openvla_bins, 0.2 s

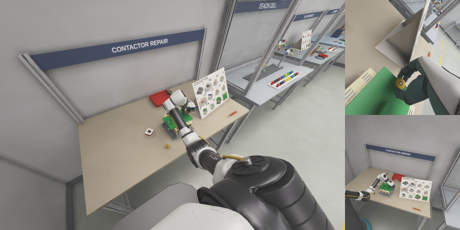R 101 -19 837, 0 70 71, 74 -48 47, 21, tips 15 29 124, 24 66 125, 7 65 125, -10 40 63, -21 39 56. Base. Head -32 46. Camera 709, 0 -69 -72

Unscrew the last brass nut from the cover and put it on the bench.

128 128 128 128 72 70 18 128 129 128 128 127 128 128 128 128 128 128 127 128 128 127 128 128 128 128 128
